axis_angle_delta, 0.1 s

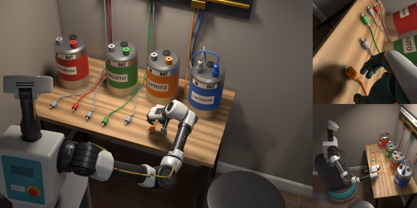R 544 -361 788, 36 -8 -93, 24 97 0, 40, tips 15 19 124, 23 75 125, 6 74 125, -10 40 66, -21 39 59. Base. Camera -818 -576 2242, 71 12 -69, 19 -98 3

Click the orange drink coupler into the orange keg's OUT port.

position: 0.0 0.0 0.0; rotation: 0.98 -0.19 -0.06 0.1; thumb: -0.1 0.0 0.0; index: 0.0 0.1 0.0; middle: 0.0 0.0 0.0; ring: 0.0 0.0 0.0; little: 0.0 0.0 -0.1
base: -0.5 1.3 2.1
